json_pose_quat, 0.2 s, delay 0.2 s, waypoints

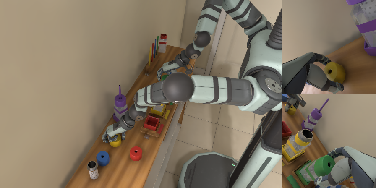R 440 -7 148, 1 0 -100, 99 13 1, 63, tips 12 1 105, 20 78 105, 5 77 105, -8 34 53. L 565 335 26, 0 1 -100, -87 -50 -1, 62, tips 13 -2 105, 20 -77 106, 5 -77 106, -8 -34 56. Base. Camera 245 875 875, 26 -69 -68, -93 -37 2
{"right": {"position": [0.440, -0.007, 0.148], "rotation": [0.004, 0.658, 0.753, 0.000], "gripper": 0.063, "thumb": [0.012, 0.001, 0.105], "index": [0.020, 0.078, 0.105], "middle": [0.005, 0.077, 0.105], "ring": [-0.008, 0.034, 0.053]}, "left": {"position": [0.565, 0.335, 0.026], "rotation": [0.005, -0.865, 0.502, 0.001], "gripper": 0.062, "thumb": [0.013, -0.002, 0.105], "index": [0.020, -0.077, 0.106], "middle": [0.005, -0.077, 0.106], "ring": [-0.008, -0.034, 0.056]}, "base": [0.000, 0.000, 0.000]}

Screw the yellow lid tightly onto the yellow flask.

{"right": {"position": [0.441, -0.008, 0.148], "rotation": [0.003, 0.599, 0.801, 0.001], "gripper": 0.064, "thumb": [0.013, 0.001, 0.105], "index": [0.020, 0.077, 0.105], "middle": [0.005, 0.076, 0.105], "ring": [-0.008, 0.034, 0.054]}, "left": {"rotation": [0.004, -0.865, 0.502, -0.002], "gripper": 0.063, "thumb": [0.013, -0.001, 0.105], "ring": [-0.008, -0.034, 0.055]}, "base": [0.000, 0.001, 0.000]}
